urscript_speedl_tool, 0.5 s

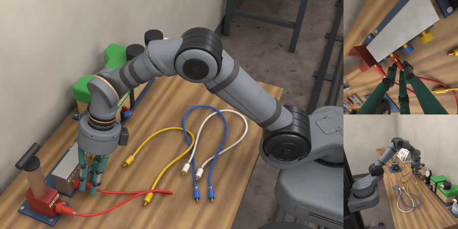R -205 940 665, -22 94 -24, 24 29 92, 20. Base. Camera 989, 1 71 70, 100 -1 0

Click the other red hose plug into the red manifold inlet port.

speedl(in_tool([0.007, 0.005, 0.001, 0.01, 0.01, 0.01]), a=5)
rq_move(233)
set_base([0.000, 0.000, 0.000])
